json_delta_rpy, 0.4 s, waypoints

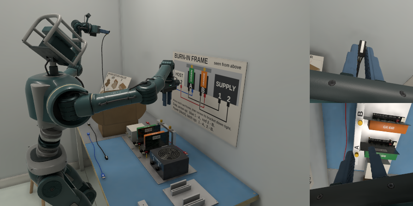R 566 -162 289, -1 -1 -100, -97 -26 1, 26. L 453 434 667, 97 15 -18, 15 -99 0, 14. Base. Camera -106 -1121 669, 50 81 -31, 85 -53 0

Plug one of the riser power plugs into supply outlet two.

{"right": {"position": {"x": -0.6, "y": -0.5, "z": 0.4}, "rotation": {"roll": 0.1, "pitch": -0.1, "yaw": 0.0}}, "left": {"position": {"x": -1.0, "y": -0.9, "z": 0.7}, "grip": 0.00}, "base": {"forward": -25.8, "left": -38.0, "turn_left": 1.7}}
